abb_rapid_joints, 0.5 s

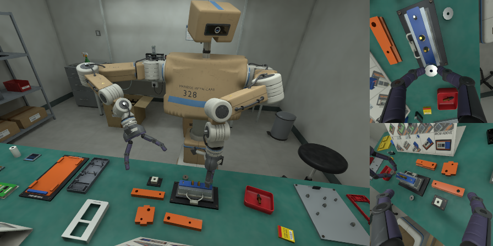R joints 94 66 -106 128 -33 -14 -142, 411 -205 160, 46 54 -71, 36 -84 -40, 126, tips 0 -84 140, 0 84 141. L joints 100 -6 -111 65 -74 17 147, 432 60 106, 0 0 -100, -97 26 0, 21, tips 0 19 145, 0 -19 145. Torso joints 509. Base. Camera 903 9 641, -85 -10 -51, -14 99 3
T_ROB_R: MoveAbsJ [94.0,65.9,-106.3,128.3,-33.3,-13.9,-142.3], vmax, fine, tool0;
T_ROB_R: g_MoveTo 126.1;
T_ROB_R: Set_thumb [0.0,-84.5,139.7];
T_ROB_R: Set_index [0.0,83.8,140.7];
T_ROB_L: MoveAbsJ [99.8,-6.3,-111.0,64.8,-73.6,17.0,147.1], vmax, fine, tool0;
T_ROB_L: g_MoveTo 20.7;
T_ROB_L: Set_thumb [0.0,18.8,145.0];
T_ROB_L: Set_index [0.0,-18.5,145.4];
Set_torso [508.9];
Set_base [0.0,0.0,0.0];

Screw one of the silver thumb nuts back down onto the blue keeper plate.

T_ROB_R: MoveAbsJ [94.0,66.0,-106.3,128.4,-33.3,-13.9,-142.3], vmax, fine, tool0;
T_ROB_R: Set_index [0.0,84.2,140.7];
T_ROB_L: MoveAbsJ [99.0,-6.6,-111.2,64.3,-73.1,16.5,146.9], vmax, fine, tool0;
T_ROB_L: g_MoveTo 6.1;
T_ROB_L: Set_thumb [0.0,0.0,136.3];
T_ROB_L: Set_index [0.0,10.4,132.0];
